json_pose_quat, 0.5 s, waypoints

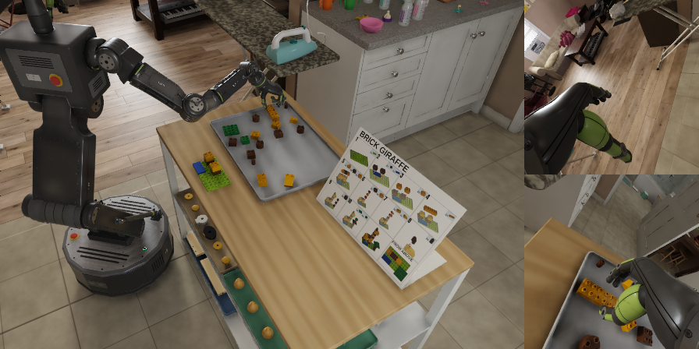R 356 -719 59, -1 -1 -100, 49 -87 0, 43, tips 15 18 124, 24 76 125, 6 76 125, -10 40 66, -21 39 60. L 445 258 335, 0 0 -100, -100 0 0, 96, tips 15 12 123, 21 -106 124, 4 -106 125, -13 -107 122, -28 -104 102. Base. Camera -1135 -978 1070, 71 14 -69, 20 -98 0
{"right": {"position": [0.356, -0.719, 0.059], "rotation": [0.001, 0.968, 0.252, -0.007], "gripper": 0.043, "thumb": [0.015, 0.018, 0.124], "index": [0.024, 0.076, 0.125], "middle": [0.006, 0.076, 0.125], "ring": [-0.010, 0.040, 0.066], "little": [-0.021, 0.039, 0.060]}, "left": {"position": [0.445, 0.258, 0.335], "rotation": [0.001, 0.707, -0.707, -0.001], "gripper": 0.096, "thumb": [0.015, 0.012, 0.123], "index": [0.021, -0.106, 0.124], "middle": [0.004, -0.106, 0.125], "ring": [-0.013, -0.107, 0.122], "little": [-0.028, -0.104, 0.102]}, "base": [0.000, 0.000, 0.000]}

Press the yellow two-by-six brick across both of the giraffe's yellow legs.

{"right": {"position": [0.358, -0.720, 0.034], "rotation": [0.002, 0.968, 0.252, -0.007], "gripper": 0.041, "thumb": [0.015, 0.021, 0.124], "index": [0.024, 0.073, 0.125], "middle": [0.006, 0.073, 0.125], "little": [-0.021, 0.039, 0.059]}, "left": {"position": [0.445, 0.259, 0.335], "rotation": [0.001, 0.707, -0.707, 0.000]}, "base": [0.000, 0.001, 0.000]}
